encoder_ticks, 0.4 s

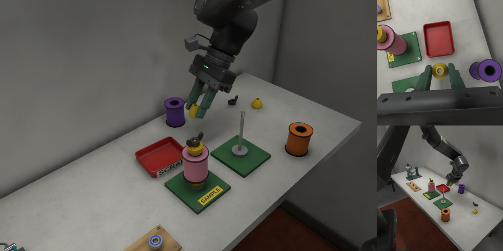R joints -20 51 71 35 58 78, 585 250 115, -10 49 -87, 98 21 1, 32. Torso joints 504. Base. Camera -10 478 552, 75 -26 -61, -35 -94 -3
1822,2630,2858,2451,2712,2938,32,504,0,0,2048

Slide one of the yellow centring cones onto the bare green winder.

1859,2511,2953,2435,2760,2915,24,504,0,0,2048
